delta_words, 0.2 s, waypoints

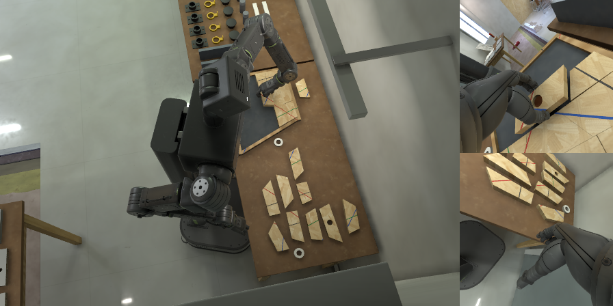R -27 1552 310, -32 95 5, 93 32 -16, 81, tips 13 -10 103, 18 89 104, 3 90 105, -11 90 102, -24 88 86. L 134 1594 958, 0 100 -2, 98 0 19, 43, tips 13 -12 104, 20 -67 105, 6 -67 105, -9 -36 47, -18 -35 42. Base. Camera 1645, -2 93 38, 100 3 0

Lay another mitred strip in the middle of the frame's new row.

R right 0 tipaway 0i500500500m500500500r500500500 L down 6 tipaway 0 close 14t503464488i498518496m499519494r500500500l501501501 B500500500
